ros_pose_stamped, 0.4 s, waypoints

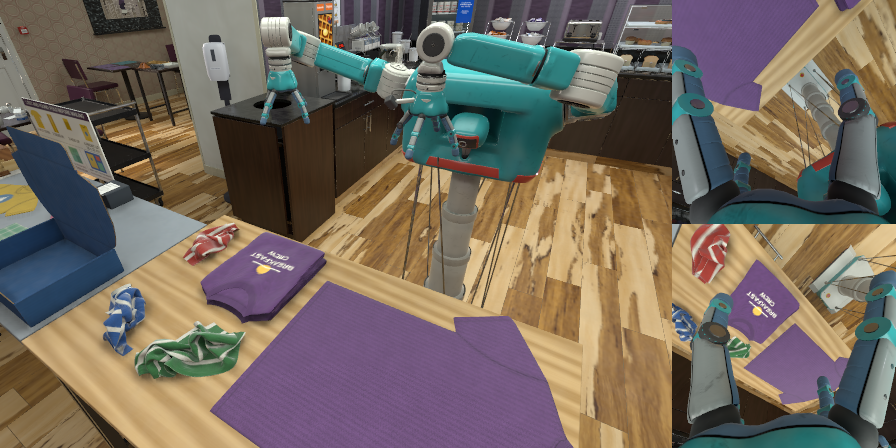R 393 -454 1291, 0 1 -100, 0 100 1, 126, tips 0 -73 123, 96 0 109, 0 72 123, -95 0 109. L 418 -36 1286, 0 0 -100, 0 -100 0, 126, tips 0 73 123, 96 0 109, 0 -73 123, -96 0 109. Base. Camera 1189 198 1590, -71 -44 -55, -51 86 -2
right_pose: {position: {x: 0.3928, y: -0.4543, z: 1.2913}, orientation: {x: -0.001, y: -1.000, z: -0.003, w: 0.002}}
right_gripper: {position: 0.1261}
right_thumb: {thumb_x: 0.0000, thumb_y: -0.0726, thumb_z: 0.1232}
right_index: {index_x: 0.0955, index_y: 0.0000, index_z: 0.1089}
right_middle: {middle_x: 0.0000, middle_y: 0.0724, middle_z: 0.1233}
right_ring: {ring_x: -0.0954, ring_y: 0.0000, ring_z: 0.1088}
left_pose: {position: {x: 0.4178, y: -0.0363, z: 1.2861}, orientation: {x: 1.000, y: 0.001, z: -0.002, w: 0.000}}
left_gripper: {position: 0.1261}
left_thumb: {thumb_x: 0.0000, thumb_y: 0.0726, thumb_z: 0.1232}
left_index: {index_x: 0.0961, index_y: 0.0000, index_z: 0.1085}
left_middle: {middle_x: 0.0000, middle_y: -0.0728, middle_z: 0.1231}
left_ring: {ring_x: -0.0961, ring_y: 0.0000, ring_z: 0.1085}
base: {forward: 0.0000, left: 0.0000, turn_left: 0.000}

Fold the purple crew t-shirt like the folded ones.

right_pose: {position: {x: 0.4030, y: -0.4286, z: 1.2682}, orientation: {x: 0.060, y: -0.998, z: -0.003, w: 0.002}}
right_gripper: {position: 0.1012}
right_thumb: {thumb_x: 0.0000, thumb_y: -0.0568, thumb_z: 0.1226}
right_index: {index_x: 0.0968, index_y: 0.0000, index_z: 0.1080}
right_middle: {middle_x: 0.0000, middle_y: 0.0555, middle_z: 0.1228}
right_ring: {ring_x: -0.0958, ring_y: 0.0000, ring_z: 0.1080}
left_pose: {position: {x: 0.4151, y: -0.0119, z: 1.2635}, orientation: {x: 0.997, y: 0.082, z: -0.002, w: 0.000}}
left_gripper: {position: 0.1000}
left_thumb: {thumb_x: 0.0000, thumb_y: 0.0563, thumb_z: 0.1226}
left_index: {index_x: 0.0956, index_y: 0.0000, index_z: 0.1092}
left_middle: {middle_x: 0.0000, middle_y: -0.0543, middle_z: 0.1227}
left_ring: {ring_x: -0.0956, ring_y: 0.0000, ring_z: 0.1092}
base: {forward: 0.0000, left: 0.0000, turn_left: 0.001}
